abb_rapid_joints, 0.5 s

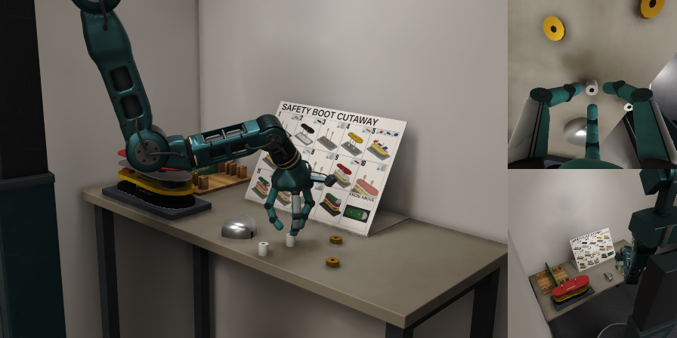R joints 23 9 94 19 -67 150, 471 -131 109, 0 0 -100, -100 -9 0, 38, tips 0 -27 152, 24 14 152, -24 14 152. Torso joints 756. Base. Camera -418 -1321 662, 53 80 -27, 84 -55 0
MoveAbsJ [23.1,8.6,93.9,19.2,-67.4,149.9], vmax, fine, tool0;
g_MoveTo 38.0;
Set_thumb [0.0,-27.1,152.4];
Set_index [23.7,13.7,152.2];
Set_middle [-23.7,13.7,152.4];
Set_torso [755.5];
Set_base [0.0,0.0,0.0];

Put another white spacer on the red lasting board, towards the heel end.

MoveAbsJ [22.8,8.5,89.0,19.8,-62.5,148.3], vmax, fine, tool0;
Set_thumb [0.0,-27.2,152.4];
Set_index [24.0,13.3,152.2];
Set_middle [-24.1,13.3,152.3];
Set_base [0.3,0.0,0.0];
